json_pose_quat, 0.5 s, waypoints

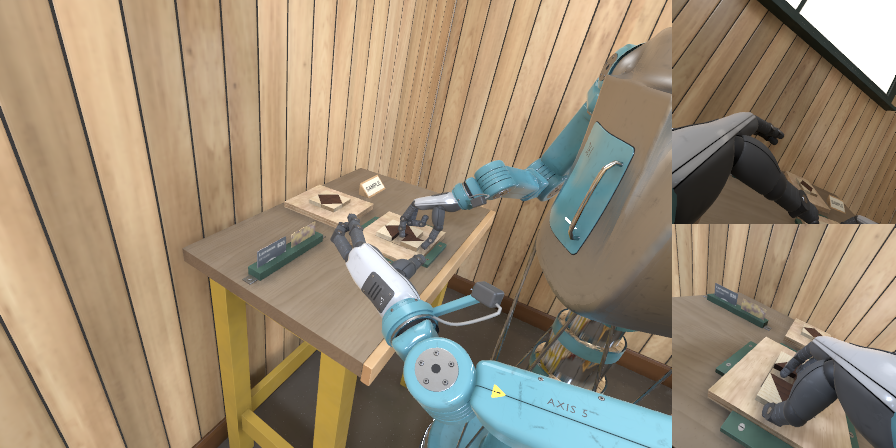R 397 -69 38, 20 29 -94, 95 -29 11, 30, tips 15 16 124, 15 76 125, 7 45 64. L 426 243 199, 6 -99 -12, -95 -2 -32, 96, tips 15 12 123, 21 -106 124, 4 -106 125. Base. Camera 369 697 476, 25 -84 -49, -94 -33 8
{"right": {"position": [0.397, -0.069, 0.038], "rotation": [0.058, -0.785, -0.593, -0.170], "gripper": 0.030, "thumb": [0.015, 0.016, 0.124], "index": [0.015, 0.076, 0.125], "middle": [0.007, 0.045, 0.064]}, "left": {"position": [0.426, 0.243, 0.199], "rotation": [0.371, 0.456, -0.592, 0.551], "gripper": 0.096, "thumb": [0.015, 0.012, 0.123], "index": [0.021, -0.106, 0.124], "middle": [0.004, -0.106, 0.125]}, "base": [0.000, 0.000, 0.000]}

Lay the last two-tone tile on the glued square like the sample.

{"right": {"position": [0.416, -0.075, 0.042], "rotation": [0.016, -0.776, -0.597, -0.201], "index": [0.015, 0.077, 0.125], "middle": [0.007, 0.044, 0.073]}, "left": {"position": [0.426, 0.242, 0.199], "rotation": [0.371, 0.456, -0.593, 0.551]}}
